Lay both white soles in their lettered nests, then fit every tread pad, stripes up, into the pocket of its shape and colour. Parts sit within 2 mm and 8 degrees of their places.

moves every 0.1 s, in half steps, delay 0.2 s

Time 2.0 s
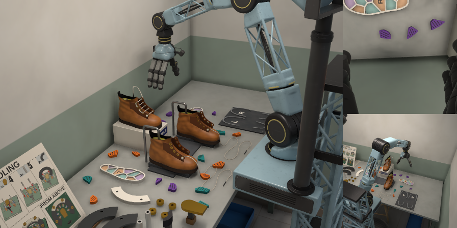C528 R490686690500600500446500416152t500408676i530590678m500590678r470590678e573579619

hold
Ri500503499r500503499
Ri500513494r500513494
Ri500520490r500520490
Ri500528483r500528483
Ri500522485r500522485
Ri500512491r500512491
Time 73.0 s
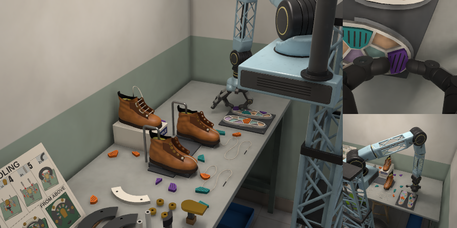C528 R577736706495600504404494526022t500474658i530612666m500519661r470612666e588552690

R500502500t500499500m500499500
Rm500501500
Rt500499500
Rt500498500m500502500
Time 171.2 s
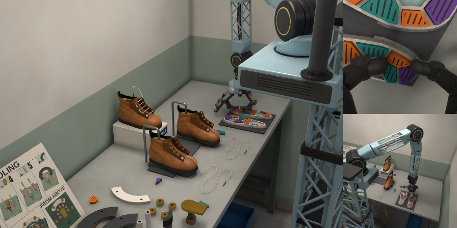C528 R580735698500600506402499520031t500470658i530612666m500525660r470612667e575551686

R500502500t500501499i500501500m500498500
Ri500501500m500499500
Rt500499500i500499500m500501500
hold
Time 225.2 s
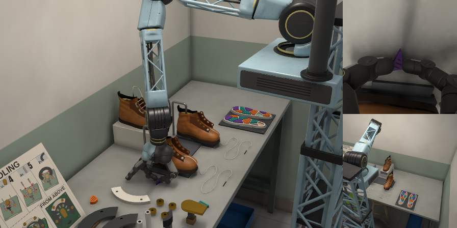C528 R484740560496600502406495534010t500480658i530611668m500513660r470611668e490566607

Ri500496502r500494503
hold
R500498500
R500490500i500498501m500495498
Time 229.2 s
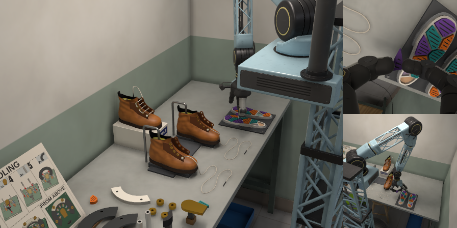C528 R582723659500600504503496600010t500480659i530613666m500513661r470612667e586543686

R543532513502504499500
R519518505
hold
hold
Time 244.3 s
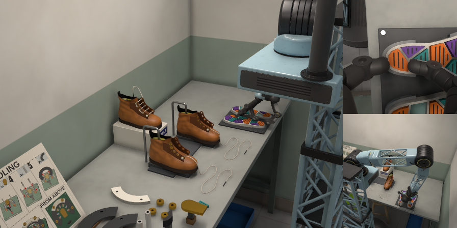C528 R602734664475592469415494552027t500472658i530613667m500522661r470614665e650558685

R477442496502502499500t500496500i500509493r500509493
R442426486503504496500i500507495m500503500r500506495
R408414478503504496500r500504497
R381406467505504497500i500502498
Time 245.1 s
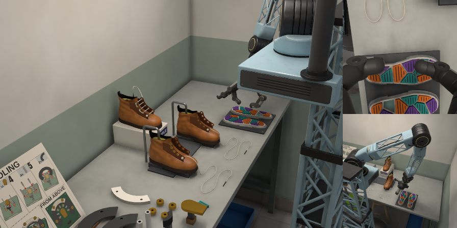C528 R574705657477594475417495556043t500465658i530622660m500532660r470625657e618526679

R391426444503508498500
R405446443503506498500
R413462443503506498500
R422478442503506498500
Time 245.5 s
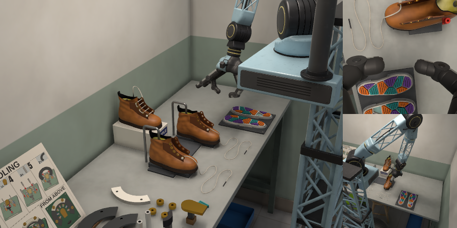C528 R550688645478596480421495561043t500465658i530622659m500532660r470625657e594509666

R430490440503506498500
R434498438504506495500
R434500431504506495500e400494452
R434500422505508497500e407498451
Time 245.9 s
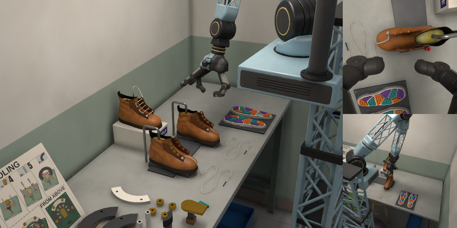C528 R535684633480597484424495564043t500465658i530622659m500532660r470625657e573505657

R441500414505508497500e413500450
R447498413504508495500e419502449
R455498411504506495500e422502445
R463500408504506495500e421500436
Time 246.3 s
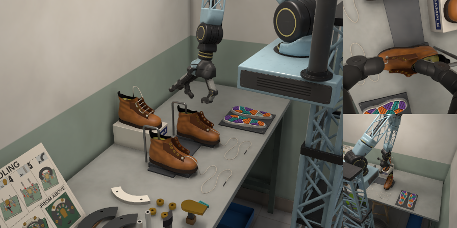C528 R522684617482598489427495568043t500465658i530622659m500532660r470625657e554505646

R470500405504508495500e424502428
R475500402504508495500e430500422
R482498401504506495500e432502419
R487500398504506495500e435504415
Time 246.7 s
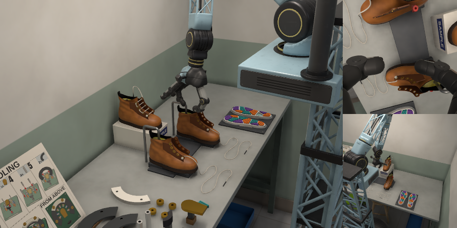C528 R515684598486599493431495572043t500465658i530622659m500532660r470625657e537505631

R492510390504508495500e430518420
R500524384504508495500e422538424
R507540380504506495500e411560430
R513554379503508494500e405582431
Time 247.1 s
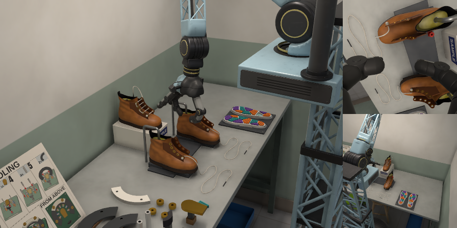C528 R512685576489599497435495576043t500465658i530622659m500532660r470625657e522509614

R519564377503508494500e402600431
R524570379504506495500
R530576381503506496500
R534578383502506495500
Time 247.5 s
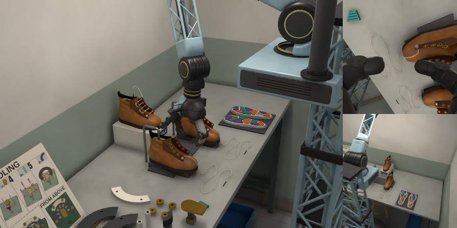C528 R515697551493600501439495579043t500465658i530622659m500532660r470625657e502528598

R532580397502506495500
R528584418501504497500
R520586445
R512582475500500500500e474602478
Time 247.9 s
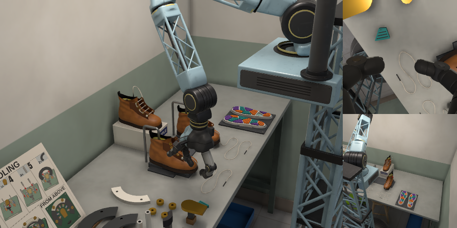C528 R522714528497600504443495582043t500465658i530622659m500532660r470625657e488552580

R503572494
R502562499
R501550502
R501536502
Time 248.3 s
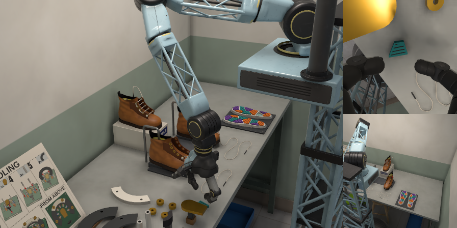C528 R524731523498600504443495582043t500465658i530622659m500532660r470625657e484571576

R498520501
hold
hold
hold
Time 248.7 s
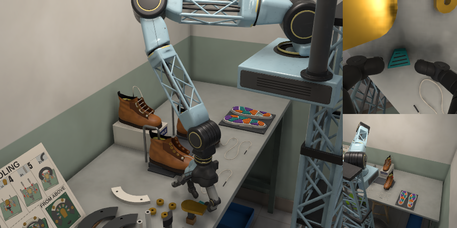C528 R524738523498600504443495582043t500465658i530622659m500532660r470625657e483576576

hold
R501508502500502500500t500503500i500503498m500498500
R502516503t500507500m500495500
R502514503m500495500
R501508502m500495500
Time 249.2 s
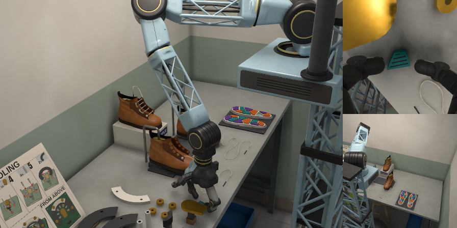C528 R524739523498600504444495582040t500468658i530623658m500530660r470625657e483578576

Rt500503500m500495500
Rt500502500m500495500
Rt500503500m500495500
Rt500503500m500495500
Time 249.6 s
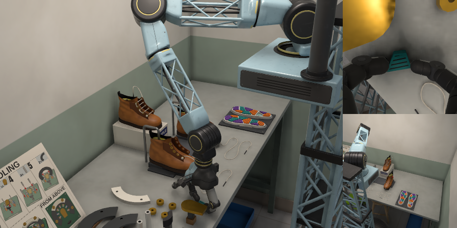C528 R524740523498600504444495582029t500472658i530624657m500524660r470625657e483579576

Rt500500499m500498499
Rt500501498i500494505m500496497r500494505
Ri500493506r500493506
Rt500503498i500492506m500495498r500493506
Ri500492506r500492506
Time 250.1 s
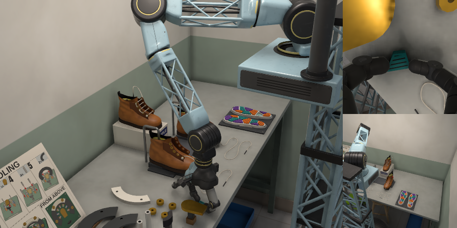C528 R524740523497600504444495582027t500472658i530622659m500523660r470622659e483579576

Rt500504499i500492506r500492506
Ri500492505r500492506
R500490500t500503499i500492505r500493505
R501478502i500494504r500496502
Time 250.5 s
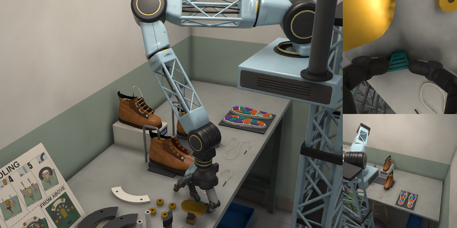C528 R524740523497600504444495582027t500472658i530612666m500523660r470613667e483579576

R501458502i500498502m500496499r500500499
R501442506t500502499i500501500r500501499
R496424525500494500500i500502498e515414524
R492414548502488499500i500503498r500501499e523394538
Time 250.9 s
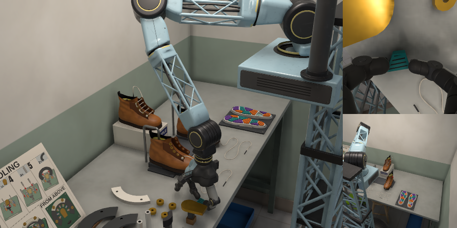C528 R524734523497600504444495582027t500472658i530607670m500523660r470608669e484571577

R492414576502482499500i500503498r500502499e534386552
R491418592500478500500i500503498e544380558
R492420601500476500500i500502499m500497498r500502499e554378560
R494422601502476499500e561378553
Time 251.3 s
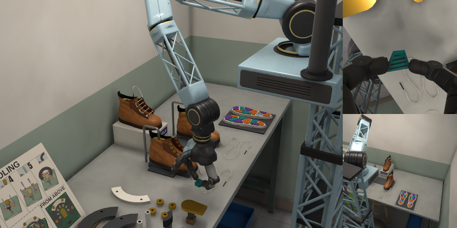C528 R523717535497600504436495576027t500472658i530610668m500523661r470610668e491548587

R496426600501474497500i500502499r500501499e570382544
R494430604502474499500e575384536
R491432608502474499500
R490438613502472499500r500501499
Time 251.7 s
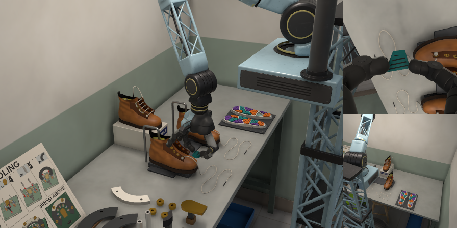C528 R521700556496600503423495563027t500472658i530612667m500523660r470611667e505523598

R489448620500470500500
R498464625500468500500
R512482626502468499500
R527494622502468499500
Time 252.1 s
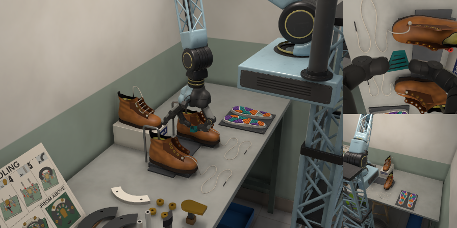C528 R519688580495600502411495545027t500472658i530612667m500523660r470612666e522505606

R535500618502468499500
R543500615503470501500
R550500612503470501500
R560500604502468499500
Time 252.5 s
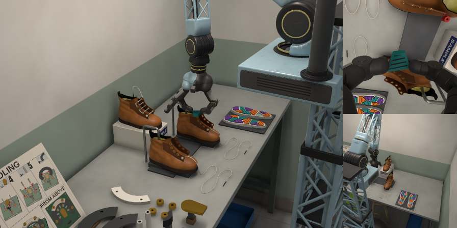C528 R525687605495600501403495523027t500472658i530612667m500523660r470612666e533503621

R563500598502468499500
R568500595502470499500
R572504593502470499500
R571514591502468499500
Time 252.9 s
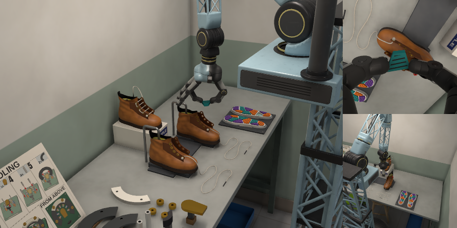C528 R537687627495600500400495499027t500472658i530612667m500523660r470612666e546502637

R571528591502468499500
R574542592502468499500e571542591
R580556591500470500500e571556596
R585568588500468500500e567568593
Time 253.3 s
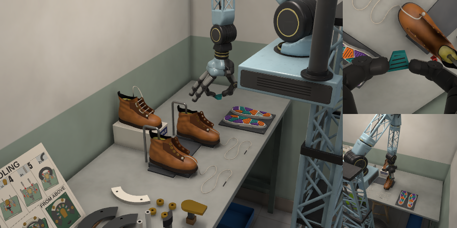C528 R552691646495600499403495476027t500472658i530612667m500523660r470612666e561508654

R588576584500466500500
R591580582502468499500
R597582581502470499500
R603582578502470499500
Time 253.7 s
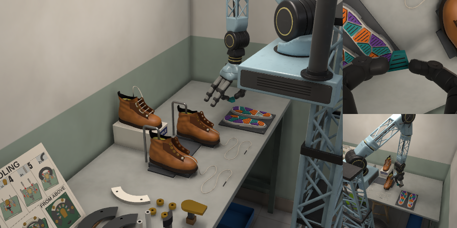C528 R570706664495600497412494453027t500472658i530612667m500523660r470612666e577523673

R606578576502468499500
R604568568502470499500
R595558557502474499500
R571546541502482499500
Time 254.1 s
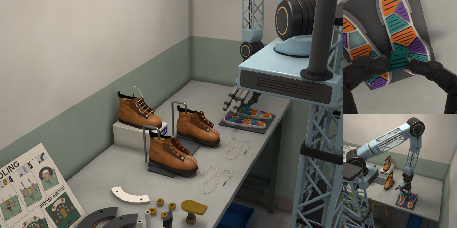C528 R592723681496600496425495434027t500472658i530612667m500523660r470612666e597540686

R540532523502490499500
R515516510502496499500
R504504503
hold
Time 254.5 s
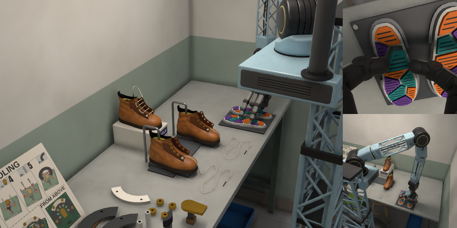C528 R605732688497600496434495425027t500472658i530612667m500523660r470612666e608547689

hold
hold
R497504499497500499500
R497508499495500496500
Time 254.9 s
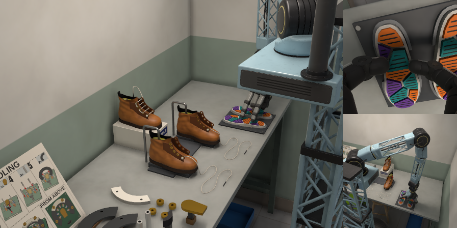C528 R605732688497600496434495425027t500472658i530612667m500523660r470612666e607547689

hold
R497504499
hold
hold
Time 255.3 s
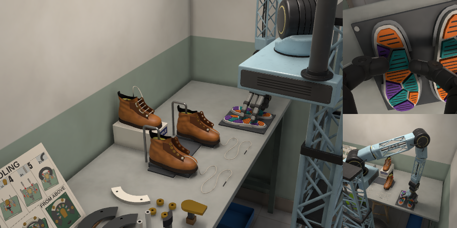C528 R605733688499600494433495425027t500472658i530612667m500523660r470612666e606548690

hold
hold
R500500500
R501502502
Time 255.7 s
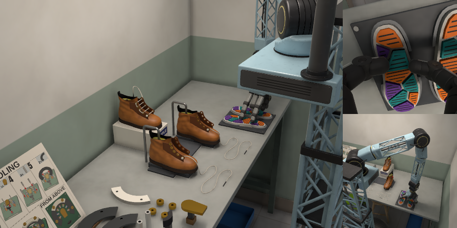C528 R604733688499600494434495425027t500472658i530612667m500523660r470612666e605548690

R501504502
R500506500
R500506500
R500506500
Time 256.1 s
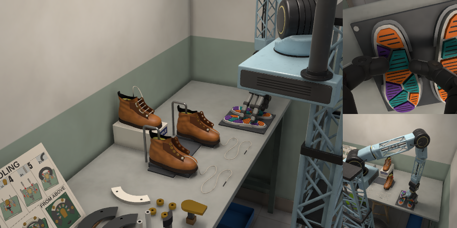C528 R605734688499600494434495425027t500472658i530612667m500523660r470612666e606549690

R500504500
hold
hold
Rt500501500m500497499
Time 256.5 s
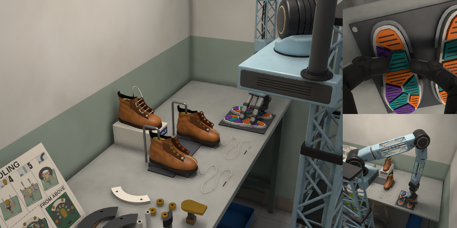C528 R605735688499600494434495425027t500472658i530612667m500523660r470612666e605550690

R500502500m500499500
Rt500499500m500501500
hold
R499500498t500498500m500502500
R499496498t500498500
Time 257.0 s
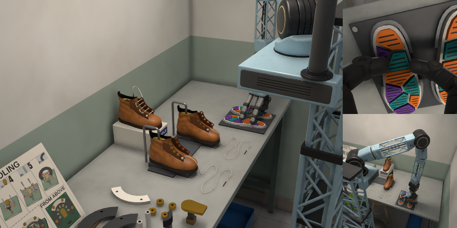C528 R605735688499600494434495425028t500472658i530612667m500523660r470613666e605550691

R500476500t500496500m500504500
R500454500t500493500i500504497m500507500r500504497
R498430501500504500500t500492501i500508494m500509500r500508494
R491420500500512500500t500494500i500509493r500509493
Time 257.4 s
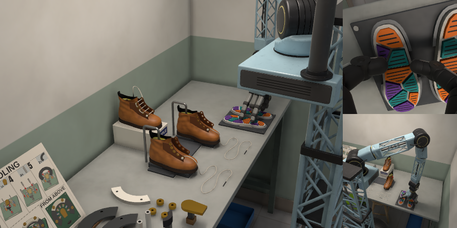C528 R605730688499600495434495425035t500469658i530613666m500527660r470613666e606546689

R477432504502530499500t500497500i500508494r500507494
R466456505503546498500i500505496r500505496
R457480505505554497500i500503497
R458494507505554497500
